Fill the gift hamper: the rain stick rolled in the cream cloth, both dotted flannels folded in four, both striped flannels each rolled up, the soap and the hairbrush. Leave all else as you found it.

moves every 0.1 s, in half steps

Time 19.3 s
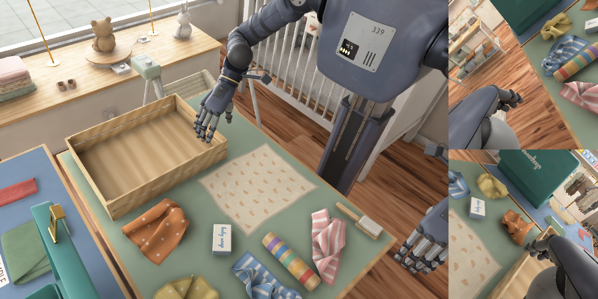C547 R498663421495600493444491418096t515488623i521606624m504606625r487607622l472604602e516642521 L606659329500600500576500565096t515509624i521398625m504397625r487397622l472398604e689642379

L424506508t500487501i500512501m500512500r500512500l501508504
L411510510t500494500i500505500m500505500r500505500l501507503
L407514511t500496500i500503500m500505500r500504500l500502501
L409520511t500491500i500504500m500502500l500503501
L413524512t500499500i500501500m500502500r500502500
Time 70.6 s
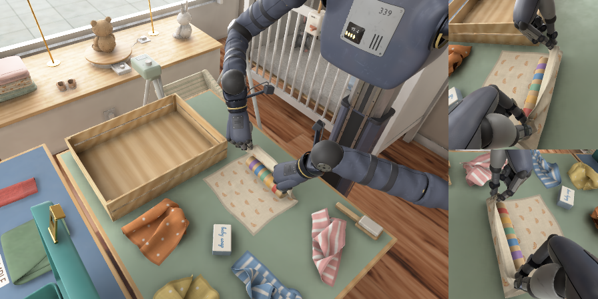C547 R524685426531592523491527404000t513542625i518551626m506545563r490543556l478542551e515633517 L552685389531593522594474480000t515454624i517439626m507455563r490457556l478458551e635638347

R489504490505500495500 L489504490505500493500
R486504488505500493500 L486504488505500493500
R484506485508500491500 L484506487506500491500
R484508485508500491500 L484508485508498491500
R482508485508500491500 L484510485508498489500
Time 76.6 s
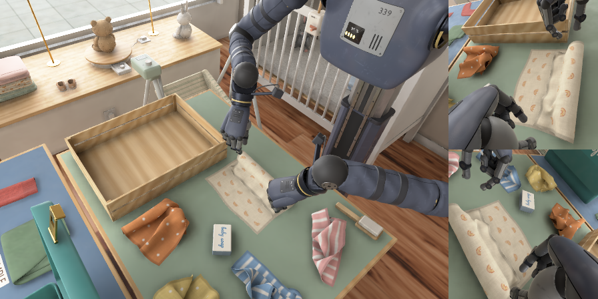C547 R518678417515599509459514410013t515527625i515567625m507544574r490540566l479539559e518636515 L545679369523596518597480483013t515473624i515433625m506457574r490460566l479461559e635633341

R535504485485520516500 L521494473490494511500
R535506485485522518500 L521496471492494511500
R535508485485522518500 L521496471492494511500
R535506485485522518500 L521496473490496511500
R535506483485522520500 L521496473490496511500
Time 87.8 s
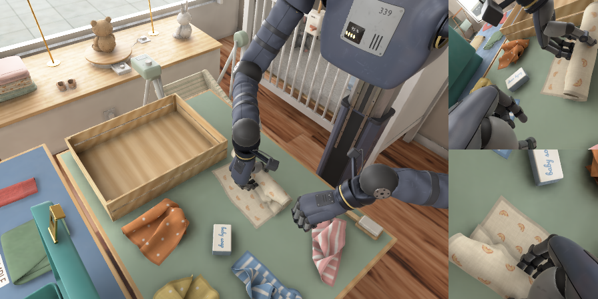C547 R529690396555572542442569456039t516512624i521567626m504565626r487564622l472560609e520644468 L556677352500600500600500495013t515473624i515433625m506457574r490460566l479461559e658625338

R494510497
R496510497500500498500e492496497
R496510497e490494498
R496510497500500502500e490494500
R496508497497500504500e491496505
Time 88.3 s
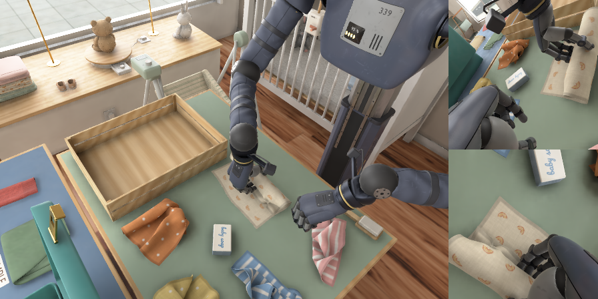C547 R528693395555572542442569457039t516512624i521567626m504565626r487564622l472560609e519643467 L556677352500600500600500495013t515473624i515433625m506457574r490460566l479461559e658625338

R498510500495500505500e492498509
R500510500492500509500
R500510502492500511500
R502508500492500511500
R500506500492500509500
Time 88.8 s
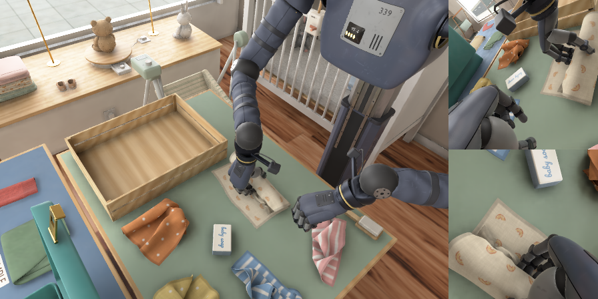C547 R528696395549578538437562453039t516512624i521567626m504565626r487564622l472560609e518643470 L556677352500600500600500495013t515473624i515433625m506457574r490460566l479461559e658625338

R500502500495500505500
hold
hold
R500502500
R500504500 L500500500
R500504500
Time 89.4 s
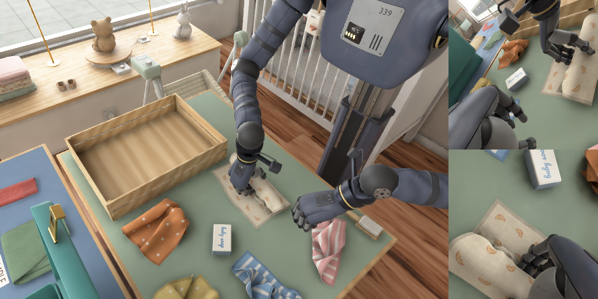C547 R527697395548580536436560451039t516512624i521567626m504565626r487564622l472560609e519643471 L556677352500600500600500495013t515473624i515433625m506457574r490460566l479461559e658625338

hold
hold
R500498500
R500496500t500519498i500492498m500497498r501500499l500504501
R498494500t500509499i500504499m500508499r500510500l499514502
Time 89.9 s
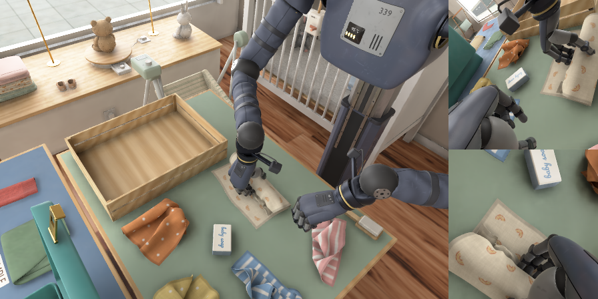C547 R527697395548580536436560451040t516512624i521567626m504566626r487565622l472562610e519643471 L556677352500600500600500495013t515473624i515433625m506457574r490460566l479461559e658625338

R498494500t499500500i500514500m500516500r501514500l499518501
R498494500t499497500i500515499m500516499r500512500l498520499
R498494498i500513499r500511499l501512498
Rt500497500i500507500l502507498
R498498500i500505500r500504500
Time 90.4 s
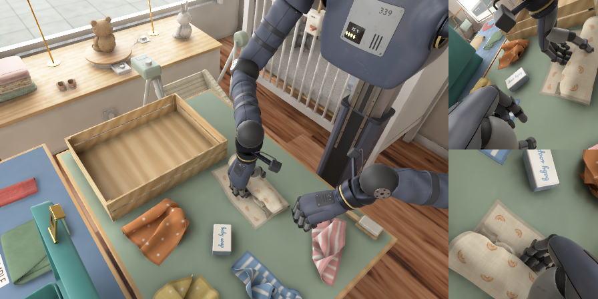C547 R527695394548580536436559451058t515511624i521582625m504584625r487583621l472585609e518643470 L556677352500600500600500495013t515473624i515433625m506457574r490460566l479461559e658625338

R500498500
Rm500499500
R500500500
hold
hold
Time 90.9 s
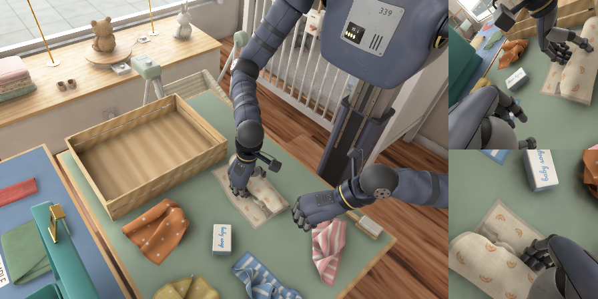C547 R527695394548580536436559451059t515510624i521584625m504583625r487584622l473586609e518643470 L556677352500600500600500495013t515473624i515433625m506457574r490460566l479461559e658625338

R498494500497500506500
R496484499494500509500
R496476497490500514500i500499500
R496470497485500520500i500498500
R500468500482500525500
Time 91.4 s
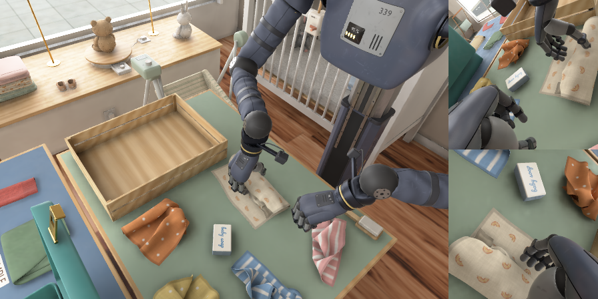C547 R525690394537589528429546446059t515510624i521584625m504583625r487584622l473586609e517643473 L556677352500600500600500495013t515473624i515433625m506457574r490460566l479461559e658625338

R505470505481500527500
R511474506479500529500i500499500
R516478511479500529500
R522480512479500529500
R524482514479500529500e507504532
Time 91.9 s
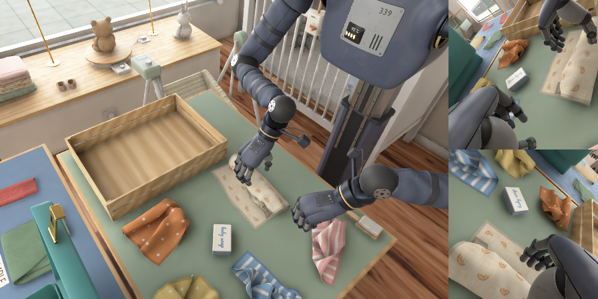C547 R528684395511599509421515441058t515510624i521583625m504583625r487584622l473586609e519645482 L556677352500600500600500495013t515473624i515433625m506457574r490460566l479461559e658625338

R526486514479500529500
R526490516479500527500
R526496516479500527500
R528500517479500529500
R529502519479500529500
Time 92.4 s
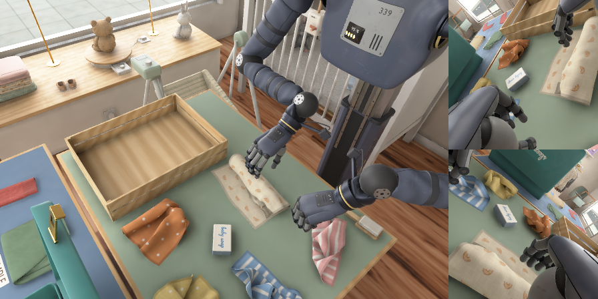C547 R534682398488599492421485440058t515510624i521583625m504583625r487584622l473586609e523646490 L556677352500600500600500495013t515473624i515433625m506457574r490460566l479461559e658625338

R529500519479500529500
R527500519479500527500
R528502517482500525500e515504517
R522502514485500520500
R516502511490500514500
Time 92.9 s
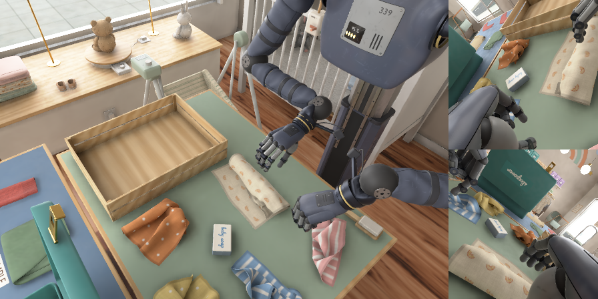C547 R541682403465590474428456446058t515510624i521583625m504583625r487584622l473586609e528648495 L556677352500600500600500495013t515473624i515433625m506457574r490460566l479461559e658625338

R509502506495500507500
R504500503
hold
R500500500500500500500
hold
R500500500
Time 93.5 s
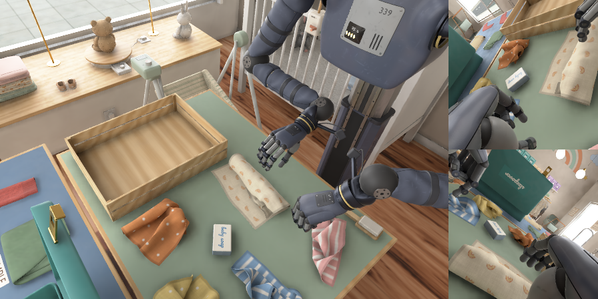C547 R541682403463589472429454447058t515510624i521583625m504583625r487584622l473586609e529648496 L556677352500600500600500495013t515473624i515433625m506457574r490460566l479461559e658625338

Rt510506501i501507500m500503501
Rt537524497i502520498m500514501r500508500l499502500
Rt553548482i504546484m500543496r498523499l496512496
Rt542565464i505548475m500559482r497541491l492522490
Rt507569455i503532480m500546481r496546481l490529482
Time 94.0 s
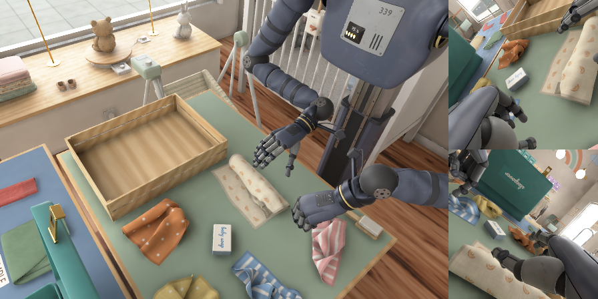C547 R541682403463589472429454447053t574567600i526633607m504636616r485618618l467603602e529648496 L556677352500600500600500495013t515473624i515433625m506457574r490460566l479461559e658625338

Rt486549465i502513489r497530483l492525481
Rt485524484i501507493m501509491r498514489
Rt491508495m501506493r499508492l498505495
Rt495503499m500505495r499506493l499502497
R500506500500500502500i500500499l499502497
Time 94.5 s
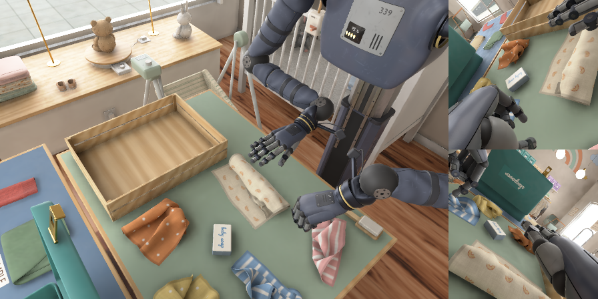C547 R541682403463589472429454447030t557604574i527644597m504653602r482644598l460622586e529648496 L556677352500600500600500495013t515473624i515433625m506457574r490460566l479461559e658625338

R500516500t500499500r500502498l500501498
R500526500497502504500t501499500i500500499
R498532502495502503500t499500500
R498540502495502505500t499501500
R498544502497502506500l499502498
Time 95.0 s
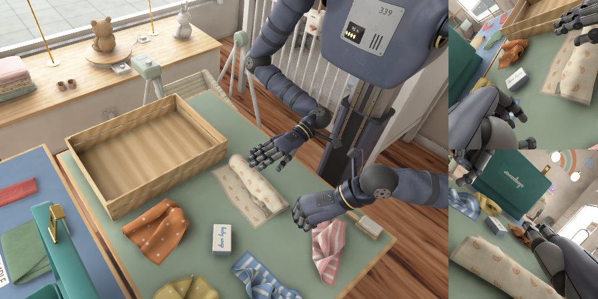C547 R541690403459586470430449449030t556604574i527643596m504654602r482645597l461621587e531649496 L556677352500600500600500495013t515473624i515433625m506457574r490460566l479461559e658625338

R500548500497502506500e508506491
R500548500495502505500l500502497
R498544500495502505500t501500500l500502498
R498540502497502506500l500500499
R500530502t499500500l500499501
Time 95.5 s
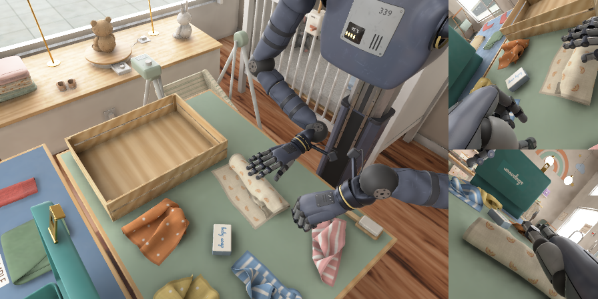C547 R540702403454583468432444452030t556604574i527643596m504654602r482645597l460623585e534651494 L556677352500600500600500495013t515473624i515433625m506457574r490460566l479461559e658625338

R500522500498500502500l500499501
R500512500498500502500
R500506500
hold
hold
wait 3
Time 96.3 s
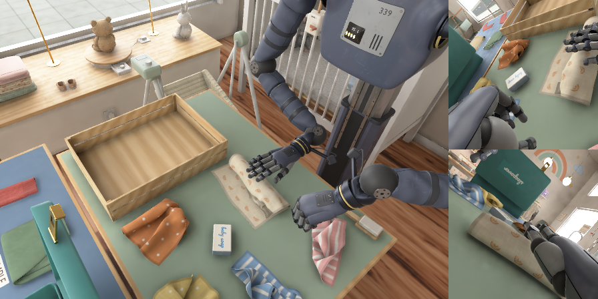C547 R540704403454582467433443453030t555604574i527643596m504654602r482645597l460623585e536651493 L556677352500600500600500495013t515473624i515433625m506457574r490460566l479461559e658625338

R498502500
hold
hold
R500500500
hold
R500502500
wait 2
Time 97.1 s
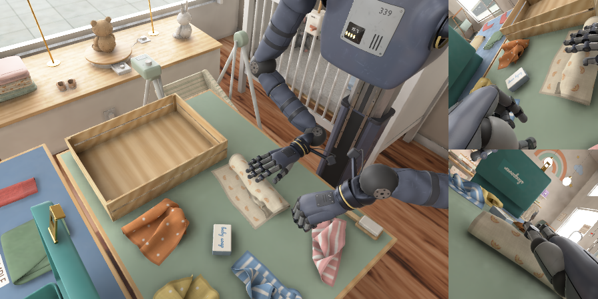C547 R540705403454582467433443453030t555604574i527643596m504654602r482645597l460623585e536651493 L556677352500600500600500495013t515473624i515433625m506457574r490460566l479461559e658625338

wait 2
R502502502502500498500
R504504503503500496500
R502506502503500496500
R502506502503500496500
R502504502503500494500
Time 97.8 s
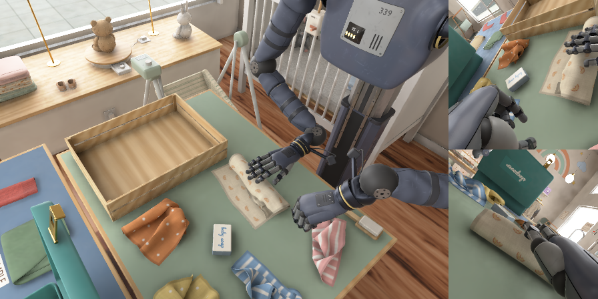C547 R540706404455584469431446452030t555604574i527643596m504654602r482645597l460623585e536651494 L556677352500600500600500495013t515473624i515433625m506457574r490460566l479461559e658625338

R502504500503500494500
R502506500503500496500
R502506502503500496500
R502504502505500495500
R502504502
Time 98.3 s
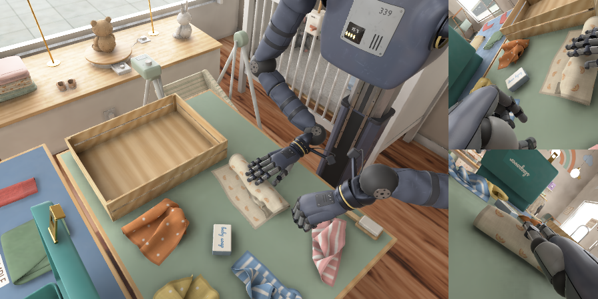C547 R541707404459587471429450450030t555604574i527643596m504654602r482645597l460623585e536651494 L556677352500600500600500495013t515473624i515433625m506457574r490460566l479461559e658625338

hold
hold
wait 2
R500502500
hold
R500502500
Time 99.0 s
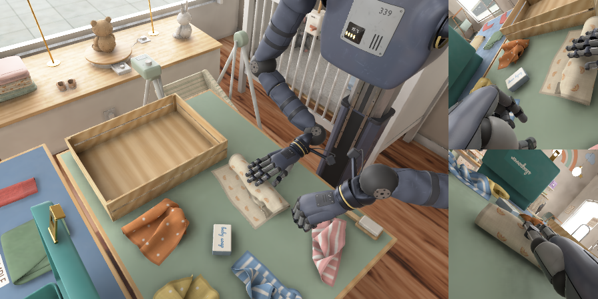C547 R541708404460587472429451450030t555604574i527643596m504654602r482645597l460623585e536651494 L556677352500600500600500495013t515473624i515433625m506457574r490460566l479461559e658625338

hold
R500502500
hold
R500502500
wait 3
R498502498l500499501
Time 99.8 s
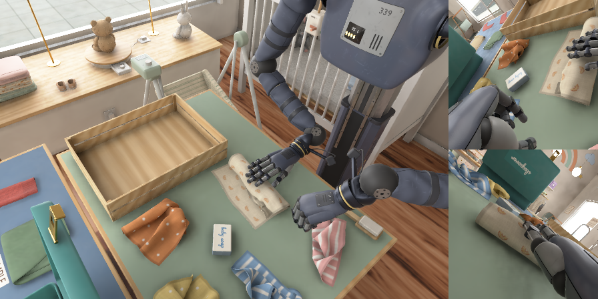C547 R541708404460587472429451450030t555604574i527643596m504654602r482645597l460623584e536651494 L556677352500600500600500495013t515473624i515433625m506457574r490460566l479461559e658625338

R494502497
R489502494
R485502491
R484502487l500498502
R482502487
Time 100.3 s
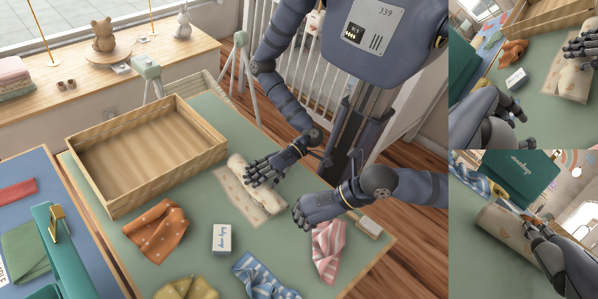C547 R539708402459587472429451450030t555604574i527643596m504654602r482645597l460624583e535651493 L556677352500600500600500495013t515473624i515433625m506457574r490460566l479461559e658625338

R482502487l501497503
R482502489l501497504
R482502487
R482504489t501500500
R480504489
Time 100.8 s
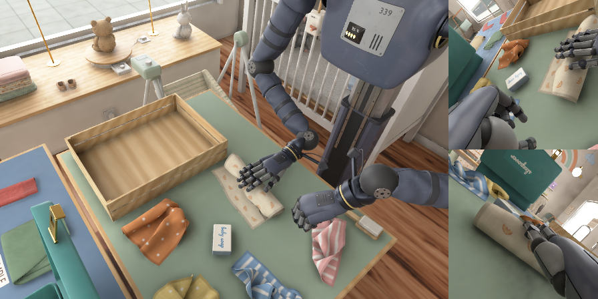C547 R534708399460587472429451450029t555604573i527643596m504654602r482645597l460622586e533651491 L556677352500600500600500495013t515473624i515433625m506457574r490460566l479461559e658625338

R480504487t500499501
R480502487t500499502
R482504489l500501499
R482504489t501498503l499502498
R484504489
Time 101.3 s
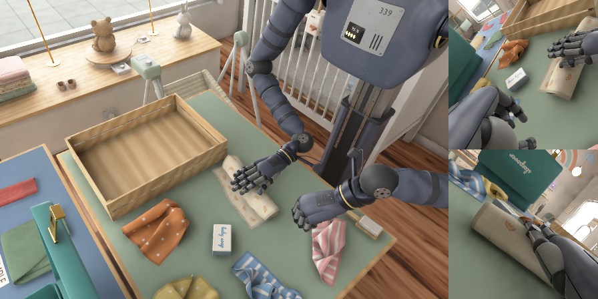C547 R529708396460587471429450450028t555605572i527643596m504654602r482645597l460622586e532650489 L556677352500600500600500495013t515473624i515433625m506457574r490460566l479461559e658625338

R485504491t502497504
R489506494
R494506497t503496504
Rl500500499
Rt503496504
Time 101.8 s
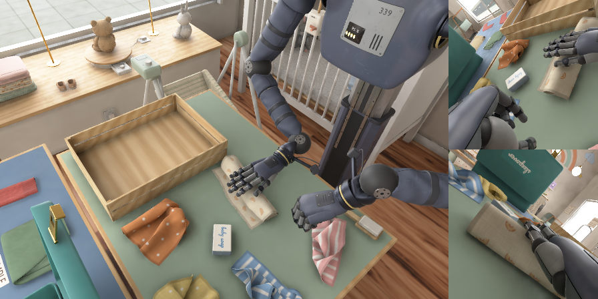C547 R527708394460587471429450451029t554605573i527643596m504654602r482645597l460623585e531650489 L556677352500600500600500495013t515473624i515433625m506457574r490460566l479461559e658625338

Rt504496504l501500500
hold
R498506500t505496504l500500501
R494506497
R491504494
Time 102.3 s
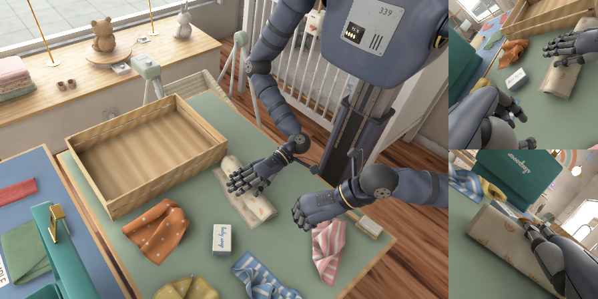C547 R526707394460587471428450451030t555604575i527643596m504654602r482645597l460623585e530650488 L556677352500600500600500495013t515473624i515433625m506457574r490460566l479461559e658625338

R487504492l500501499
R486504490l500501498
R482504487
R480504487
R478504486t502498502l500501499
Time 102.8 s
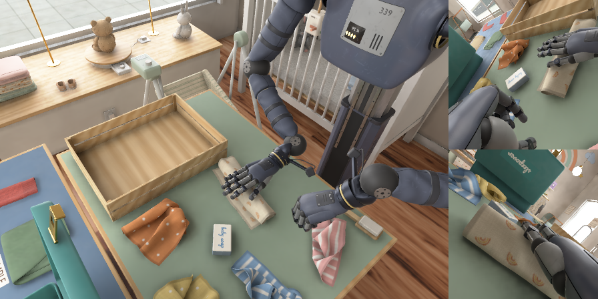C547 R522707391460587471429451450031t557603576i527643596m504654602r482645597l460622586e529649487 L556677352500600500600500495013t515473624i515433625m506457574r490460566l479461559e658625338

R480504485
R482504485t501499501
R482504487l499501498
R480504487
R480502487t501500500
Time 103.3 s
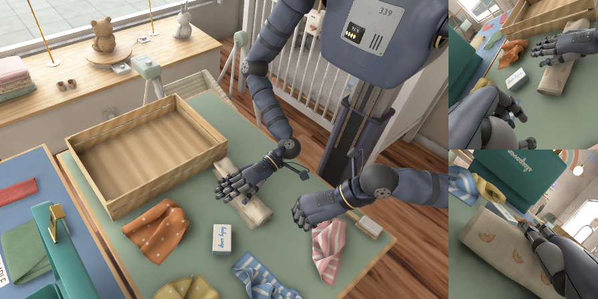C547 R517707387460587472428451450031t557603576i527643596m504654602r482645597l460622586e527649484 L556677352500600500600500495013t515473624i515433625m506457574r490460566l479461559e658625338

R482502487l500501499
R482502487t500500499
R480502487t501500499l500502498
R482500487t500500499l500502498
R484502489
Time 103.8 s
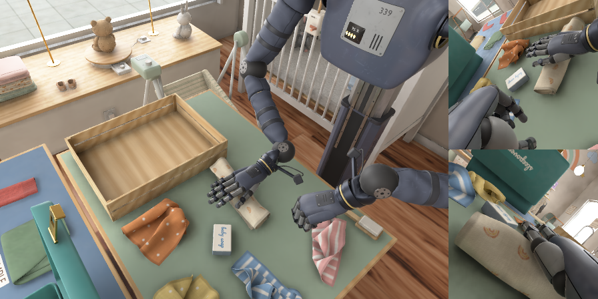C547 R513707384460587472429451450030t557603575i527643596m504654602r482645597l460623585e526648482 L556677352500600500600500495013t515473624i515433625m506457574r490460566l479461559e658625338

R487504490
R491504492t500501500
R493504495l500499501
Rt499500500
Rl500499501
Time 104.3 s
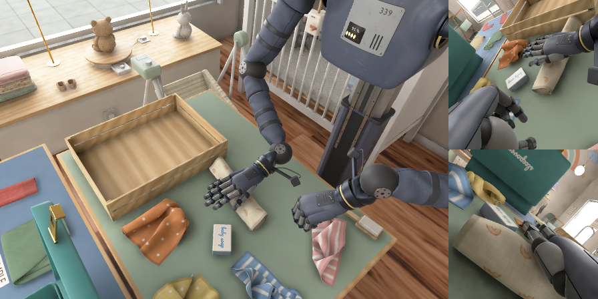C547 R510707381460587472429451450030t556604574i527643596m504654602r482645597l460623585e525648480 L556677352500600500600500495013t515473624i515433625m506457574r490460566l479461559e658625338

hold
R500504502
R500500500500500500500
Rt500500501
R500500500t499500501
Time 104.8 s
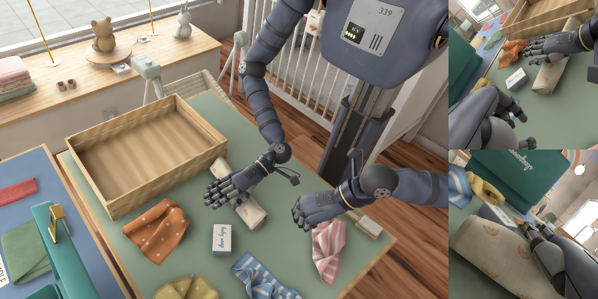C547 R510707382461587472428451450030t555604574i527643596m504654602r482645597l460623585e525648481 L556677352500600500600500495013t515473624i515433625m506457574r490460566l479461559e658625338

R502494502t498500500
R502486502t497501500
R502480502t500501500
R502476502
R504470503502500498500t502500500
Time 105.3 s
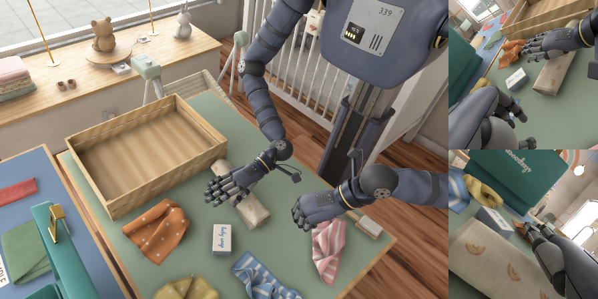C547 R510704382460587472428451450029t554604575i527643596m504654602r482645597l460623585e524648482 L556677352500600500600500495013t515473624i515433625m506457574r490460566l479461559e658625338

R504466503505500495500
R504464503508500491500t501500500
R501462504510500486500t501500500
R501458506516500478500e473486502
R503454507519500473500e468482497
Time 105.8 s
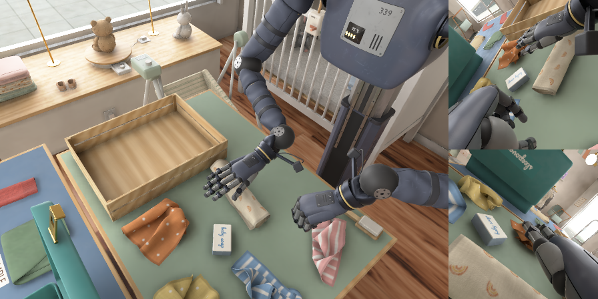C547 R511693384470593480424464446030t556604575i527643596m504654602r482645597l460623585e520645484 L556677352500600500600500495013t515473624i515433625m506457574r490460566l479461559e658625338

R505454507519500471500t501500500
R503458507521500471500t499500500
R503464505518498475500t500500499
R503470505513498480500t497501500
R501482504508500487500t500501500
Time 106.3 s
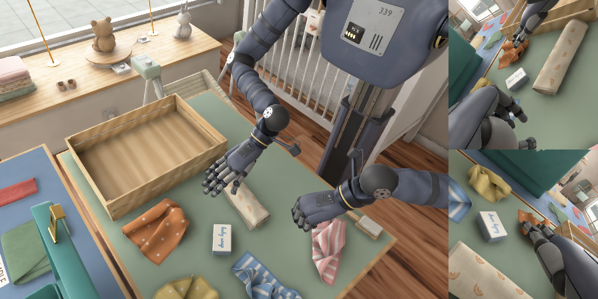C547 R513683386493600495419492442030t556604574i527643596m504654602r482645597l460623585e515642481 L556677352500600500600500495013t515473624i515433625m506457574r490460566l479461559e658625338

R502492502t499500500
Rt501500500
hold
Rt494502500
Rt499499502i499498503m500499501
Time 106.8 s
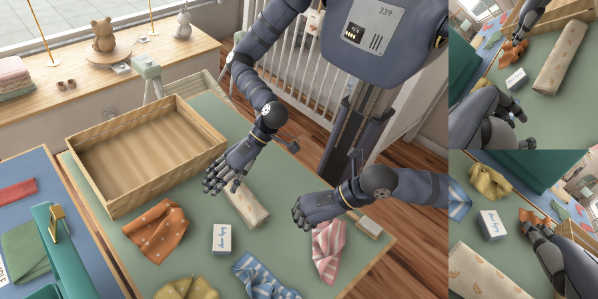C547 R514682386496600497419495442029t555604574i527643596m504654602r482645597l460623585e514642480 L556677352500600500600500495013t515473624i515433625m506457574r490460566l479461559e658625338

Rt518480513i498490511m500492507r501497503l500499501
Rt523450531i496479519m500481515r502488511l502496505
Rt499422544i496471522m500469519r504474519l506491510
Rt454409537i497478514m500469514r504470519l510485514
Rt446434520i498482509m500473508r503478512l508489510
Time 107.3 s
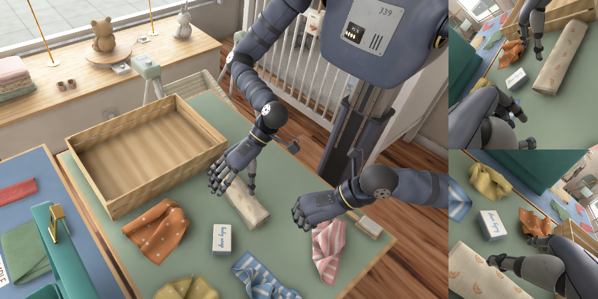C547 R514682386496600497419495442075t559528621i522614621m504622622r486620616l466614595e514642480 L556677352500600500600500495013t515473624i515433625m506457574r490460566l479461559e658625338

Rt459462503r501486505
Rt481483497l502495503
Rt491496499i500498501m500497501r500496501l502497502
R500504502500502502500t496505500i500491501m500490500r500490501l502494504
R504508503497504508500t499505501i500491501m500488500r500488500
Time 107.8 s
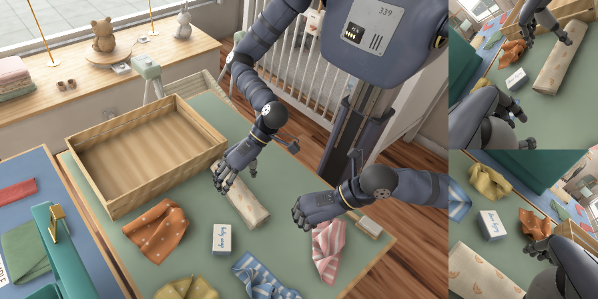C547 R513682386495600497418494443095t515493624i521600626m504604626r487604622l472601604e515642480 L556677352500600500600500495013t515473624i515433625m506457574r490460566l479461559e658625338

R507512505492506511500t500505500i500496500r500496500
R509516508489506516500t500504500i500499499r500497500
R507522509489508516500
R507524507490508514500t500503501i500498500m500498500l500498501
R505524505492504511500t500499500i500499500m499500500l500501500
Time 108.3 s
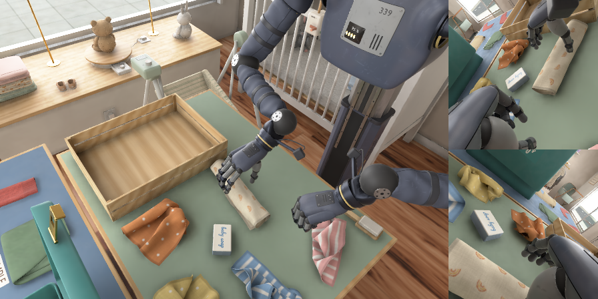C547 R515686387483598490417481448081t515499625i521595625m504595625r487596622l473598605e520645483 L556677352500600500600500495013t515473624i515433625m506457574r490460566l479461559e658625338

R504524503t500505501i500496501m500498500l500498501e504504503
R500526500500500502500t500512501i500494501m500497500e500500498
R496526499t500517500i500491501m500496500
R496524497i500494500m500497500
R496522497t500489498i500506499m500503500
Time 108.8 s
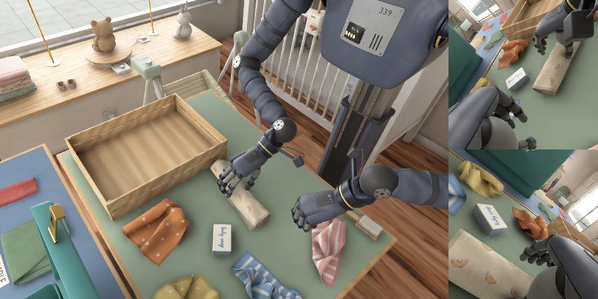C547 R514694388479597488417476449058t515514626i521585626m504590625r487595622l473594607e521646484 L556677352500600500600500495013t515473624i515433625m506457574r490460566l479461559e658625338

R496518497i500509499
R496514497
hold
R498502500
R500500500
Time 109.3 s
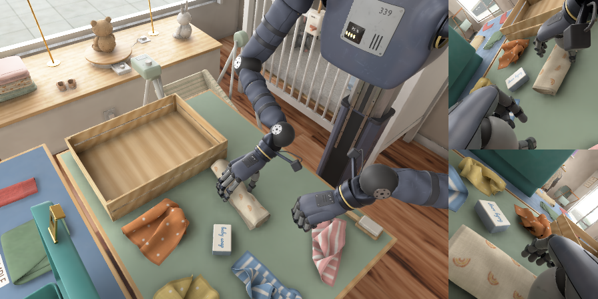C547 R514697387480597488417476449080t515499624i521594625m504594625r487595622l473594607e521646483 L556677352500600500600500495013t515473624i515433625m506457574r490460566l479461559e658625338

hold
R500500500t500503500m500499500l499499501
Rt500507500i500495500m500495500r500496500l500495502
hold
Rt500507500i500495500m500495500r500496500l500496501
Rt500506500i500495500m500495500r500495500l500495500
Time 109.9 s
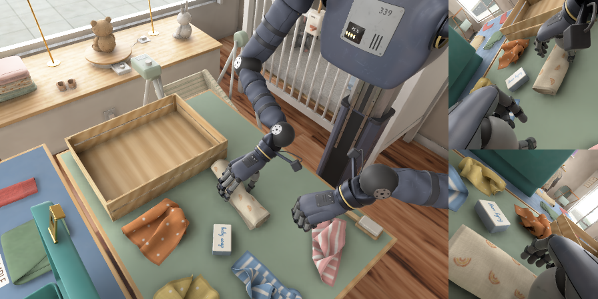C547 R514697387480597488417476449068t515506624i521589625m504589625r487591622l473589609e521646483 L556677352500600500600500495013t515473624i515433625m506457574r490460566l479461559e658625338

Rt500506500i500495500m500495500
Rt500505500i500495500m500495500r500495500l500496500
Rt500505500i500495500m500495500r500495500l500495500
Rt500505500i500495500m500495500r500495500l500494500
Ri500495500m500495500r500495500l500495500
